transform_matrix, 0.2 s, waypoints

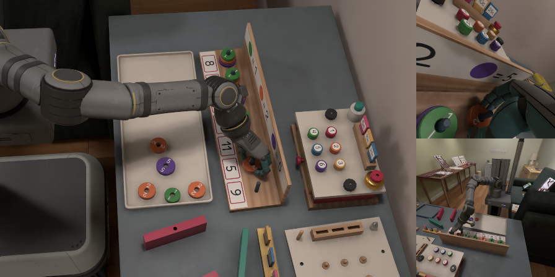R 623 -189 37, 0 0 -100, 70 -71 0, 34, tips 13 16 104, 18 62 105, 3 63 105. Base. Camera 385 -813 1226, 10 50 -86, 99 -10 6
matrix: 0.715 0.699 -0.004 0.623 0.699 -0.715 -0.001 -0.189 -0.003 -0.002 -1.000 0.037; gripper: 0.034; thumb: 0.013 0.016 0.104; index: 0.018 0.062 0.105; middle: 0.003 0.063 0.105
base: 0.000 0.000 0.000

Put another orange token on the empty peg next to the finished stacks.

matrix: 0.714 0.700 -0.003 0.623 0.700 -0.714 -0.001 -0.189 -0.003 -0.002 -1.000 0.028; gripper: 0.035; thumb: 0.013 0.015 0.104; index: 0.018 0.064 0.105; middle: 0.003 0.064 0.105
